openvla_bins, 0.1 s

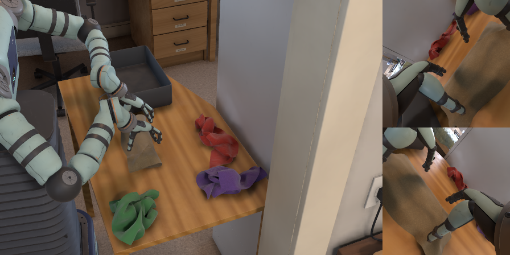R -156 54 1573, -1 78 63, 89 -29 36, 81, tips 13 -11 103, 18 85 105, 3 90 105. L -190 -25 1678, 0 77 63, -100 4 -5, 81, tips 13 11 103, 18 -89 104, 3 -89 105. Base. Camera 1877, 0 -78 -63

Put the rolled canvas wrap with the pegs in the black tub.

128 131 131 128 128 128 255 128 128 128 128 128 128 128 128 128 128 131 130 128 128 128 255 128 128 128 128 128 128 128 128 128 128 128 128
